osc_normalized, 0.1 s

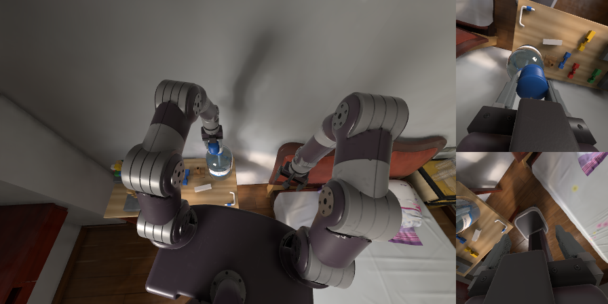R 357 -190 1087, -1 0 -100, -32 -95 0, 94. L 469 189 1114, 0 0 -100, -33 95 0, 56. Base. Camera 12 15 1795, 53 12 -84, 21 -98 0

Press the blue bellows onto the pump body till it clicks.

[0.000, 0.000, 0.000, 0.000, 0.000, 0.000, -1.00, 0.046, -0.003, -0.006, 0.000, 0.000, 0.000, 0.02, 0.000, 0.000, 0.000]
